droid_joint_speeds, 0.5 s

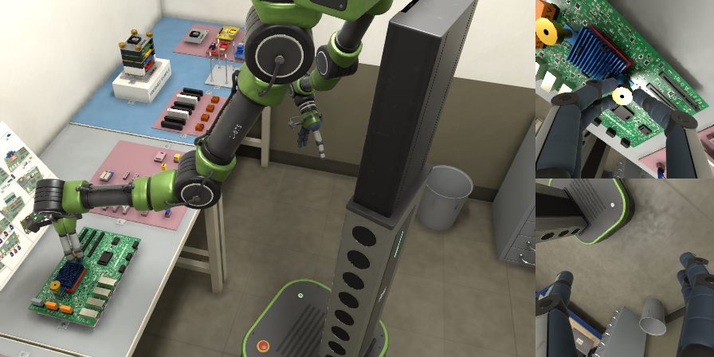R joints 35 19 32 -4 -109 -6, 293 -378 800, -26 18 -95, 83 -46 -31, 126, tips 0 -75 146, 12 74 147, -12 74 147. L joints 35 20 66 29 -76 106, 520 490 941, -14 10 -98, 81 -56 -18, 17, tips 0 17 146, 12 -17 147, -12 -17 147. Torso joints 835. Base. Camera -332 883 2000, 39 -60 -70, -83 -56 2

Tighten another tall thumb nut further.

[0.00, 0.00, 0.00, 0.00, 0.00, 0.00, 0.00, 0.000, 0.000, 0.000, 0.000, 0.000, 0.000, 0.000, 0.000, 0.000, 0.01, 0.05, -0.08, 0.04, -0.29, -0.56, 1.00, 0.000, -0.049, -0.026, 0.000, 0.043, -0.016, 0.000, 0.033, -0.016, 0.000, 0.000, 0.000, 0.000]
